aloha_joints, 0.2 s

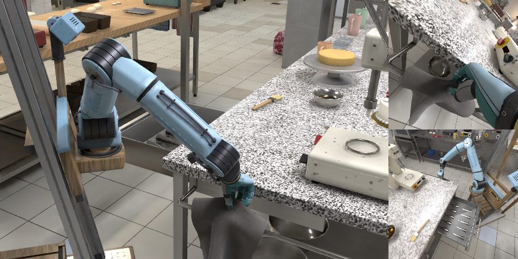R joints 92 43 45 104 10 49 -106, 592 -449 114, 0 0 -100, 71 70 -1, 3, tips 16 40 123, 22 58 126, 4 58 125, -13 57 120, -28 54 109. Torso joints 508. Camera 170 -1552 889, 24 88 -42, 97 -26 2
[1.602, 0.746, 0.786, 1.814, 0.171, 0.862, -1.843, 0.03, 0.016, 0.040, 0.123, 0.022, 0.058, 0.126, 0.004, 0.058, 0.125, -0.013, 0.057, 0.120, -0.028, 0.054, 0.109, 0.508]

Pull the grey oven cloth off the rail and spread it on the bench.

[1.591, 0.710, 0.805, 1.816, 0.190, 0.876, -1.815, 0.00, 0.017, 0.055, 0.117, 0.021, 0.045, 0.121, 0.005, 0.053, 0.123, -0.012, 0.058, 0.121, -0.028, 0.055, 0.109, 0.508]
